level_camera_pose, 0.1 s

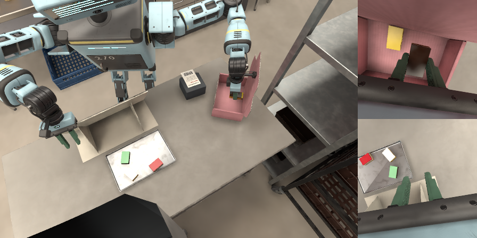R -431 750 303, 15 92 -36, -92 0 -39, 30. L 274 905 631, 17 98 -4, -23 0 -97, 35. Base. Camera 1010, -2 88 47, 100 2 0
R392687326515592464408500461030 L568726408517598496477500403035 B500500500

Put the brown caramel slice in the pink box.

L568726408518598495477499403034
